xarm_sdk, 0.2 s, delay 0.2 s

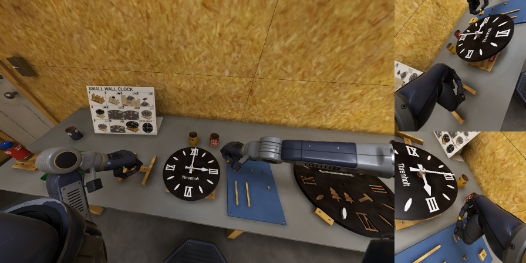R 458 -79 119, 1 1 -100, 76 65 2, 2, tips 18 34 106, 19 58 108, 7 45 63, -10 43 56, -22 42 51. L 331 302 144, 0 0 -100, -82 57 0, 0, tips 17 -40 106, 20 -51 108, 7 -44 68, -10 -41 60, -22 -40 55. Base. Camera 114 12 633, 70 10 -70, 15 -99 0
right.set_servo_cartesian([457.5, -78.8, 118.7, 179.0, -0.1, 130.8])
right.set_gripper_position(20)
right.move_thumb(17.7, 34.1, 105.8)
right.move_index(19.0, 57.7, 107.8)
right.move_middle(6.7, 44.9, 62.7)
right.move_ring(-10.1, 43.1, 55.7)
right.move_little(-22.0, 42.0, 50.6)
left.set_servo_cartesian([331.1, 302.3, 143.9, -179.8, -0.1, -124.6])
left.set_gripper_position(0)
left.move_thumb(17.1, -39.7, 105.8)
left.move_index(19.7, -51.3, 107.6)
left.move_middle(6.7, -43.7, 67.7)
left.move_ring(-9.8, -41.1, 60.4)
left.move_little(-21.8, -39.8, 54.7)
base.move(0.0, 0.0, 0.0)

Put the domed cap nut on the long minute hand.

right.set_servo_cartesian([442.6, -33.1, 127.1, 178.8, -0.4, 148.0])
right.set_gripper_position(0)
right.move_thumb(18.0, 39.5, 103.6)
right.move_index(19.7, 52.0, 105.2)
right.move_middle(6.7, 44.9, 62.6)
right.move_ring(-10.2, 43.3, 55.6)
right.move_little(-21.7, 42.0, 50.5)
left.set_servo_cartesian([331.1, 302.6, 143.8, -179.8, -0.1, -124.6])
left.set_gripper_position(5)
left.move_thumb(18.1, -41.8, 105.6)
left.move_index(20.1, -50.1, 106.7)
left.move_middle(6.7, -43.8, 67.2)
left.move_ring(-9.9, -41.0, 60.5)
left.move_little(-21.2, -40.2, 54.2)
base.move(0.0, 0.1, 0.0)
